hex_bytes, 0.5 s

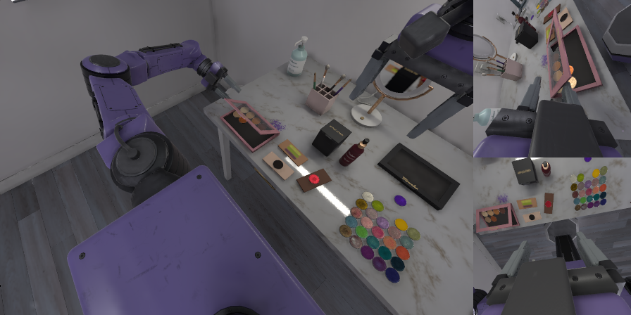R 243 224 219, 0 100 0, 62 0 -78, 94. L -13 511 569, 74 49 -46, -63 74 -23, 44. Camera 597, 0 87 49, 100 0 0

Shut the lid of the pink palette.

80080080080080080000081D9C18A97B17EEBE487D
